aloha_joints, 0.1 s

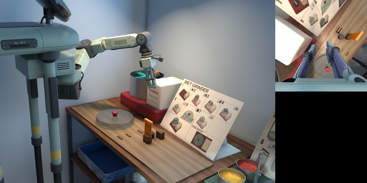R joints -55 107 68 111 68 88 -6, 679 -80 1016, 16 -21 -97, -82 -57 -1, 32. Torso joints 621. Base. Camera -265 -1237 1479, 56 76 -33, 82 -58 4
[-0.965, 1.872, 1.194, 1.929, 1.183, 1.538, -0.102, 0.27, 0.621, 0.000, 0.000, 0.000]

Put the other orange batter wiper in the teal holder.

[-0.922, 1.846, 1.193, 2.031, 1.175, 1.503, -0.092, 0.27, 0.621, 0.000, 0.000, 0.000]
